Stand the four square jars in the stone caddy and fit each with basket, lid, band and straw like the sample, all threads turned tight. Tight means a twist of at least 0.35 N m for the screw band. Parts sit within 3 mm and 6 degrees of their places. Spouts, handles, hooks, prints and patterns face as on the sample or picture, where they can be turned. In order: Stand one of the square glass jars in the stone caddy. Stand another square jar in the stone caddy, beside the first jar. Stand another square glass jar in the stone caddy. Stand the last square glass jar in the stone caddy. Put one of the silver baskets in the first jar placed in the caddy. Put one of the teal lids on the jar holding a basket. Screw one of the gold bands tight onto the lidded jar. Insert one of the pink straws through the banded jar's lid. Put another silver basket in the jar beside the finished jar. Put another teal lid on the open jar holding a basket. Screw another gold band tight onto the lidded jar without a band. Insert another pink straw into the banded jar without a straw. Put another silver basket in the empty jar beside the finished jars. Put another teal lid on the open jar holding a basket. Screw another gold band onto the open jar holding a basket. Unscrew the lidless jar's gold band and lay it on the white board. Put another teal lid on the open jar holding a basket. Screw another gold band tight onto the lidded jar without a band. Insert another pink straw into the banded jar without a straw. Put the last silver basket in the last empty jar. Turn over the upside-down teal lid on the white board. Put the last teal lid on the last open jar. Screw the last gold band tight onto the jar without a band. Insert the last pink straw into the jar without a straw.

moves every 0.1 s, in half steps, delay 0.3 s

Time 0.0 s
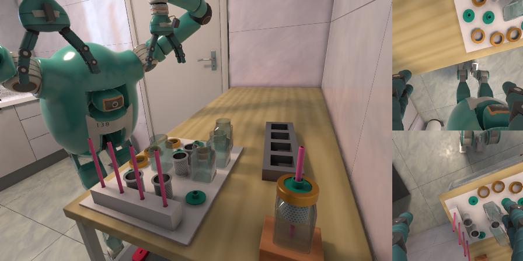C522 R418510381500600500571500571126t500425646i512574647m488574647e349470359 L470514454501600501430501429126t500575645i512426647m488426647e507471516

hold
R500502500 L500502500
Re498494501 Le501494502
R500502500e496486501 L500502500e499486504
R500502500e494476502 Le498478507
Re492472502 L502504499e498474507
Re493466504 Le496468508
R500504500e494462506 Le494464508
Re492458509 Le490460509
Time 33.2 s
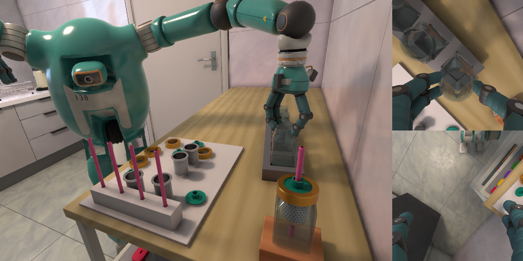C522 R371510373500600500597500524126t500425646i512574647m488574647e301447398 L548553374498600500540501408040t500528645i512472647m488472646e522481442

L498508501
L498508501
L500508500
L500510500
L500508500
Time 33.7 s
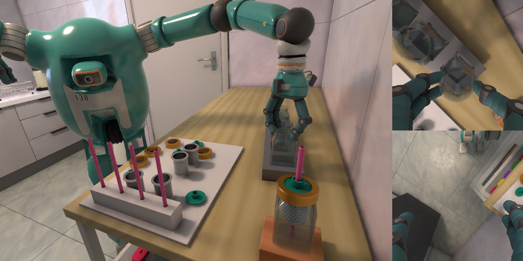C522 R371510373500600500597500524126t500425646i512574647m488574647e301447398 L548556374498600500540501408040t500528645i512472647m488472646e523482442

L500506500
hold
hold
hold
L500500500t500490497i500508498m500508498
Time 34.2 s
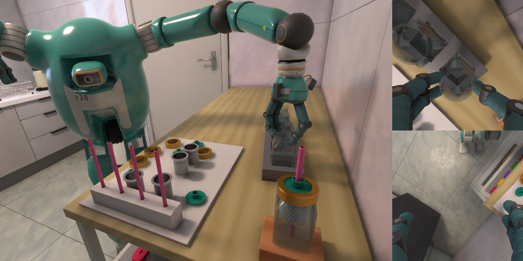C522 R371510373500600500597500524126t500425646i512574647m488574647e300447398 L548558374498600500540501408040t500528645i512472647m488472646e522484442

Lt500500501i500501500m500501500
Lt500501500i500499500m500499500
L500496500t500502500i500497500m500497500
L498480501t500503499i500496500m500496500
L490462503t500508500i500492500m500492500
L458464512
L421480522
L397498527
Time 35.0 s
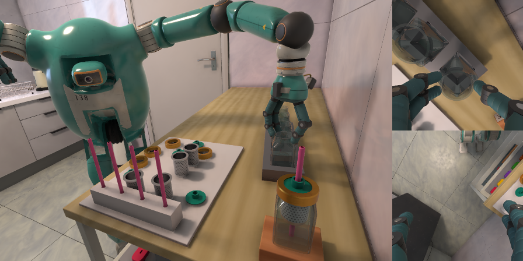C522 R371510373500600500597500524126t500425646i512574647m488574647e301447398 L547555374498600500540501408048t500532645i512468647m488468646e523481443

L388510530500500500500
L385520529e504480520
L385524529
L385524529
L388526530
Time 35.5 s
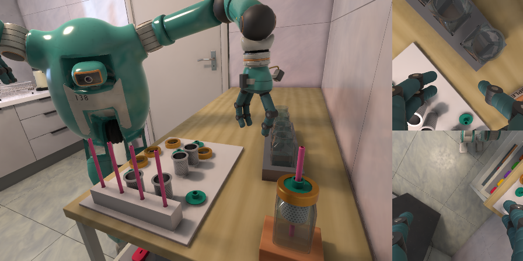C522 R371510373500600500597500524126t500425646i512574647m488574647e301447398 L524553381500600500540500408059t500539646i512462647m488462646e526474452

L399526526
L414526522
L438524516
L459522511e492500482
L480514504
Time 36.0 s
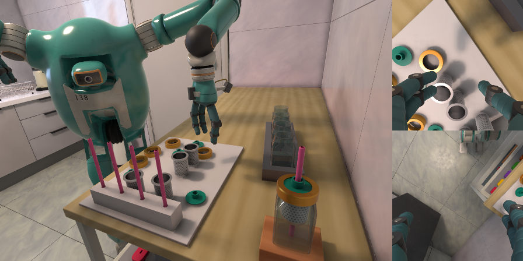C522 R371510373500600500597500524126t500425646i512574647m488574647e301447398 L495560388500600500540500408060t500539646i512462647m488462646e525474450

L494504500
hold
hold
L500518500t500496500i500504500m500504500
L500534500t500495500i500505500m500505500
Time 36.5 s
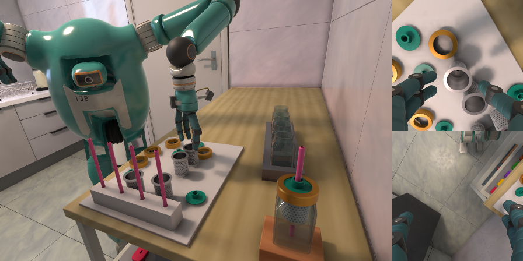C522 R371510373500600500597500523126t500425646i512574647m488574647e300448398 L488563390500600500540500408060t500539646i512462647m488462646e524474447

L503532501t500495500i500505500m500505500
L502518499t500495500i500505500m500505500
L500510500t500495500i500505500m500505500
Lt500495500i500505500m500505500
Lt500495500i500506500m500505500
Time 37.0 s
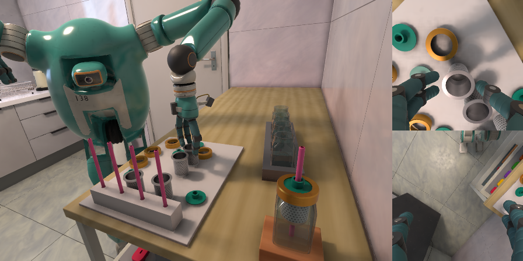C522 R371510373500600500597500524126t500425646i512574647m488574647e300448398 L488569390500600501540501408050t500534646i512467647m488467647e524477446

Lt500495500i500506500m500505500
Lt500495500i500506500m500505500
Lt500498500i500506500m500505500
Lt500498499i500502499m500501499
Lt500494498i500503498m500503499
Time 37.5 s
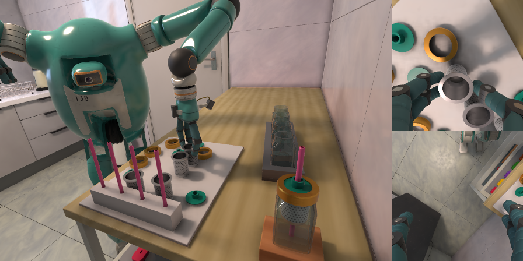C522 R371510373500600500597500524126t500425646i512574647m488574647e300448398 L488570390500600500540501408036t500527646i512474647m488473647e524477445

Lt500490497i500505498m500505498
Li500507498
L500494500m500507499
L503474501
L505448503
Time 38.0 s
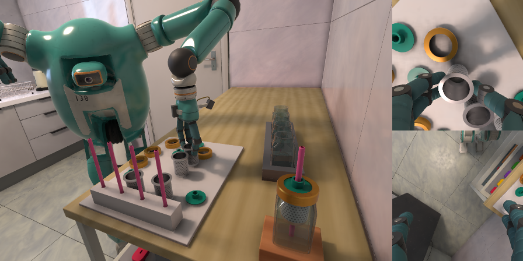C522 R371510373500600500597500524126t500425646i512574647m488574647e300448398 L488570390500600500540501408033t500525645i512475646m488475646e524477445

L518420509502500499500
L535402518
L563408532
L586424546503500501500
L604450555e521484590
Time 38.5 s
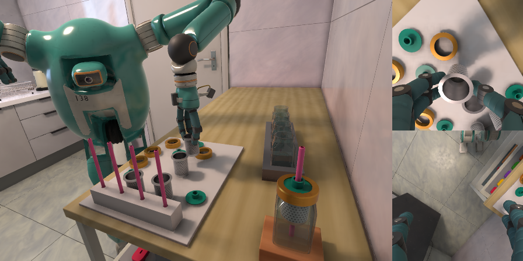C522 R371510373500600500597500524126t500425646i512574647m488574647e300448398 L491556392500600501540501408032t500525645i512476646m488475647e526470453

L613472558503500501500
L617488561
L617494563504500499500
L619496562504500499500
L618498560
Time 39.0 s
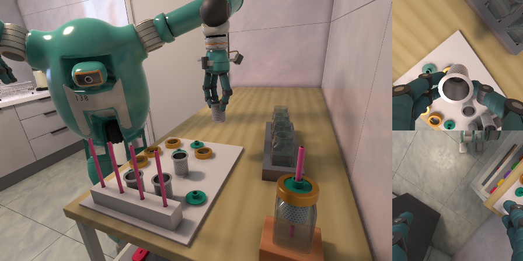C522 R371510373500600500597500524126t500425646i512574647m488574647e300448398 L516541405498600502539503408032t500525645i512476646m488475647e531467477

L617498561502500499500
L616498559
L606502556502500499500
L594504549
L573508537502502499500
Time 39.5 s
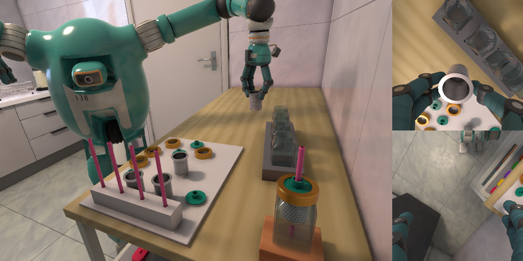C522 R371510373500600500597500524126t500425646i512574647m488574647e300448398 L547540422498600504540505408032t500525645i512476646m488475647e531469491

L550510526
L525508511
hold
L500500500
hold
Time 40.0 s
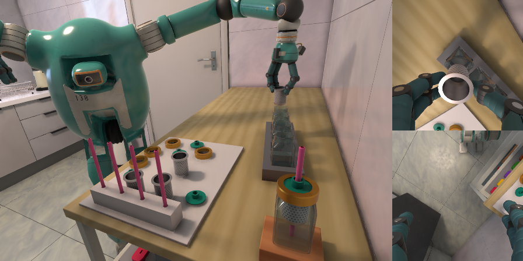C522 R371510373500600500597500524126t500425646i512574647m488574647e300448398 L568542432497600505539506408032t500525645i512476646m488475647e531470491

L500500500
L499506498503500501500
L499510498
L500512500
L500512500
L500518500
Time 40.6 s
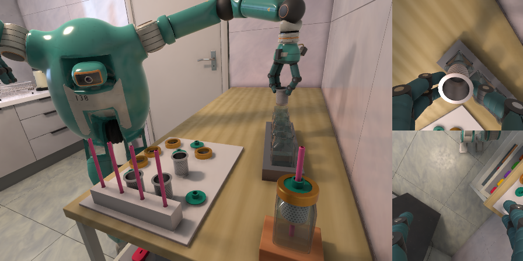C522 R371510373500600500597500524126t500425646i512574647m488574647e300448398 L568543432497600506539507408032t500525645i512476646m488475647e531470490

L500524500
L500528500
L500530500
L500526500
L500520500
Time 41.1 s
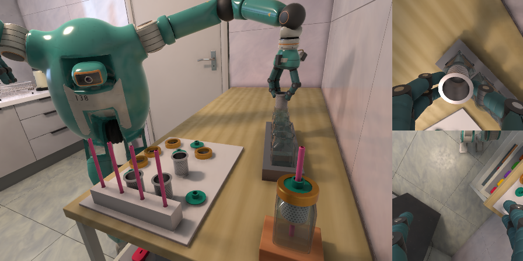C522 R371510373500600500597500524126t500425646i512574647m488574647e300448398 L568548432497600506539507408032t500525645i512476646m488475647e532471489

L500512500
L500508500m500507497
hold
hold
hold
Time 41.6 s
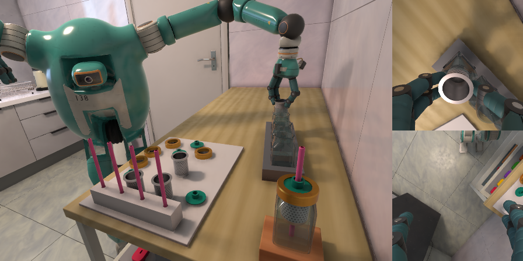C522 R371510373500600500597500524126t500425646i512574647m488574647e300448398 L568554432497600506539507408032t500525645i512476646m488475647e532472488

L500500500t500496499i500503499m500503499
L500502500t500501500i500501500m500500501
L500506500t500502500i500498500m500499500
L500506500t500503500i500497500m500498500
L500506500t500504500i500496500m500496500
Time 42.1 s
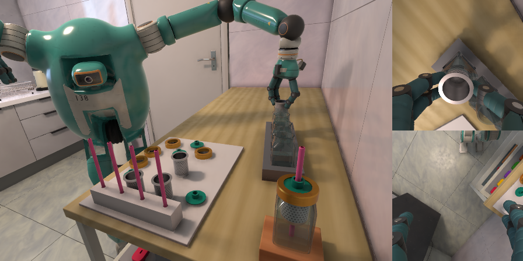C522 R371510373500600500597500524126t500425646i512574647m488574647e300448398 L568554432497600506539507408033t500525645i512475646m488475646e532472488

L498502501t500507500i500495500m500494500
L487482500t500508501
L471464495501506502500t500508501i500497500
L442472489500516500500t500503501m500499500
L411494485497526499500t500499500
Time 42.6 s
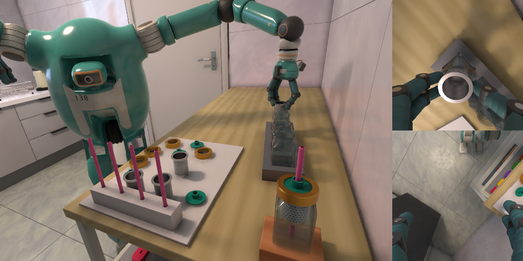C522 R371510373500600500597500524126t500425646i512574647m488574647e300448398 L567554432497600506539507408043t500530645i512470647m488470646e532472489

L391512483497530499500
L384524479498534501500t500499500
L384534479498536501500
L384538481496534501500
L384538481496534501500
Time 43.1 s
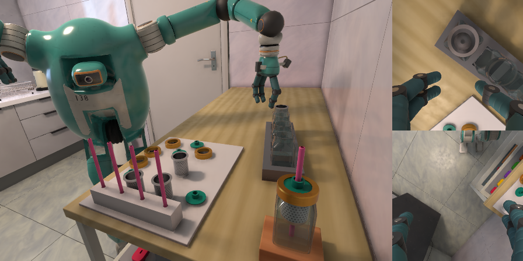C522 R371510373500600500597500524126t500425646i512574647m488574647e300448398 L546552428499600505520505402048t500533645i512468647m488468646e531470494

L386540480498536501500
L386542480498534501500e506512448
L389542481497534503500e501512439
L400540482497530503500
L415538485498526501500
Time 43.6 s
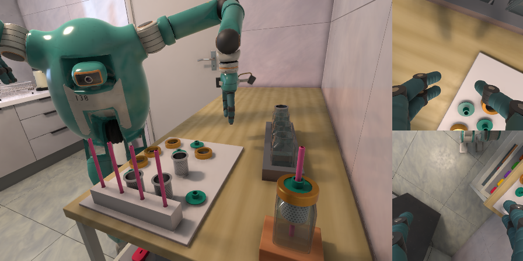C522 R371510373500600500597500524126t500425646i512574647m488574647e301447398 L516562423501600503487503401048t500533646i512468647m488468646e532473485

L437532489498518501500
L458528495499512503500
L479516499
hold
L500500500500500500500
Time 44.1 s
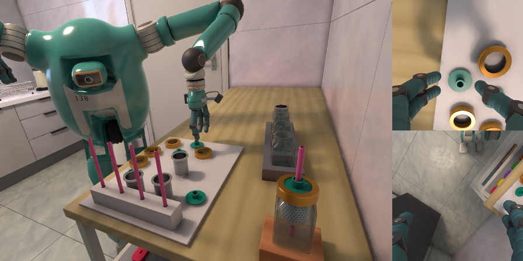C522 R371510373500600500597500524126t500425646i512574647m488574647e300448398 L493572419501600501465501407048t500533646i512468647m488468646e532477469

hold
Lt500496500i500504500m500504500
L502506499t500495500i500505500
L502512499t500495500i500505500m500505500
L500512500t500495500i500505500m500504500
L500508500t500495500i500505500m500504500
L500506500t500495500i500505500m500504500
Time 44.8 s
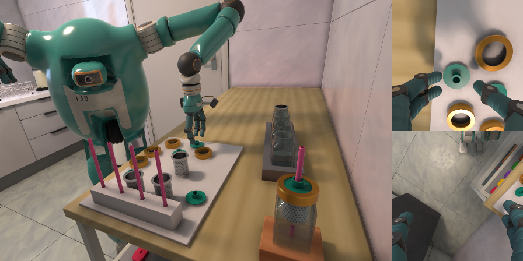C522 R371510373500600500597500524126t500425646i512574647m488574647e300448398 L492574419500600501463501407042t500530646i512472647m488471646e532478468

L500506500t500495500i500505500m500504500
L500506500t500495500i500505500m500504500
L502506499t500495500i500505500m500504500
L500506500t500495500i500505500m500504500
L500506500t500495500i500505500m500504500
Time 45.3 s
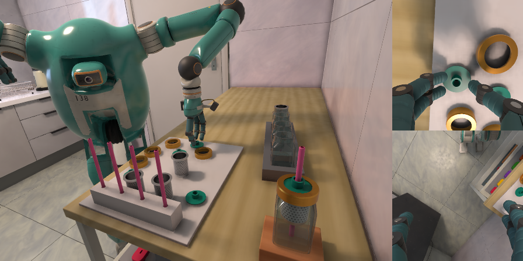C522 R371510373500600500597500524126t500425646i512574647m488574647e300448398 L492576419500600501463501407028t500523646i512479647m488477646e532479467

Lt500495500i500505500m500504500
Lt500495500i500505500m500504500
Lt500495500i500505500m500504500
Lt500495500i500505500m500504500
Lt500500499i500500499m500504501
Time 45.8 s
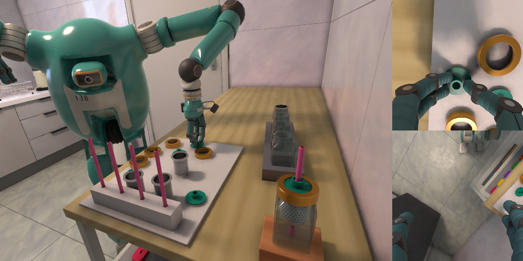C522 R371510373500600500597500524126t500425646i512574647m488574647e300448398 L492578419500600501463501407014t500515646i512486647m488482646e532480467

Lt500501499i500500499m500504500
Lm500505500
Lt500495499i500503499m500501499
Lt500491498i500506499m500502499
Lt500494498i500504499m500500499
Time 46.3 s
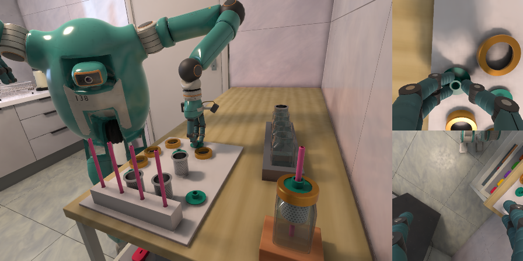C522 R371510373500600500597500524126t500425646i512574647m488574647e300448398 L492577419500600501463501407010t500514645i512488647m488487647e532480467

Lt500495498i500504499m500503499
Li500505498m500504498
hold
hold
L513484502
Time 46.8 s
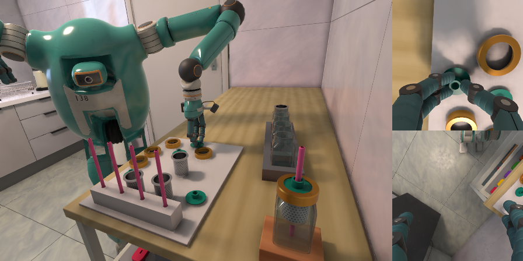C522 R371510373500600500597500524126t500425646i512574647m488574647e300448398 L492577419500600501463501407007t500512645i512488647m488486647e532480467

L531466505500498500500
L560454510500494500500
L585452515500490500500
L602448517500488500500
L611448519500488500500
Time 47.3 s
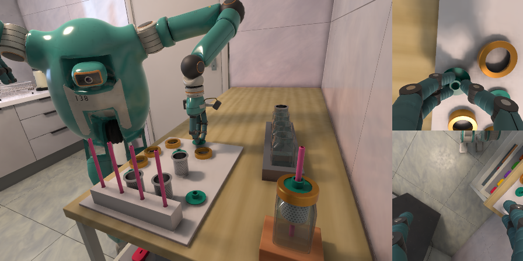C522 R371510373500600500597500524126t500425646i512574647m488574647e300448398 L496573419500600501464501407007t500512645i512489647m488487646e533476475

L613448518500490500500
L614450520502490499500
L614452520502488499500
L613454518499488498500
L616456519499488498500
